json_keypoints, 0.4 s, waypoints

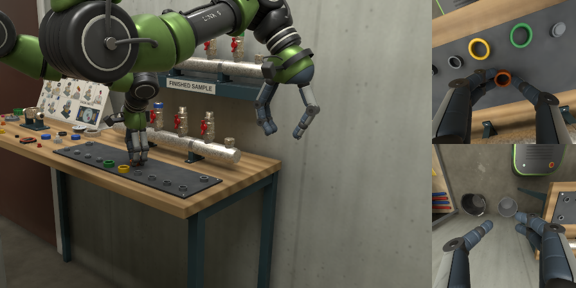R 378 -335 195, 0 0 -100, -8 100 0, 37, tips 0 -28 146, 12 27 147, -12 27 147. L 424 140 18, 0 0 -100, 36 93 0, 23, tips 0 20 146, 12 -20 147, -12 -20 147. Base. Camera -298 -688 375, 77 58 -28, 61 -79 3
{"right": {"points": [378.7, -335.0, 315.3, 380.6, -363.1, 195.2, 375.9, -306.2, 195.4], "thumb": [0.0, -27.6, 145.6], "index": [11.5, 26.6, 146.6], "middle": [-11.5, 26.6, 146.6]}, "left": {"points": [423.6, 139.8, 138.4, 431.5, 160.1, 18.5, 415.8, 119.8, 18.4], "thumb": [0.0, 20.3, 146.2], "index": [11.5, -20.1, 147.2], "middle": [-11.5, -20.1, 147.0]}, "base": [0.0, 0.0, 0.000]}

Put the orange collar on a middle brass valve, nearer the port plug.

{"right": {"points": [378.8, -335.0, 315.3, 380.8, -363.0, 195.1, 376.0, -306.1, 195.4], "thumb": [0.0, -27.9, 145.6], "index": [11.5, 26.2, 147.0], "middle": [-11.5, 26.2, 147.0]}, "left": {"points": [424.4, 139.7, 156.5, 429.4, 152.4, 36.5, 419.5, 127.2, 36.4], "thumb": [0.0, 11.1, 142.9], "index": [11.5, -13.0, 144.5], "middle": [-11.5, -13.1, 144.3]}, "base": [-0.2, 0.1, 0.000]}
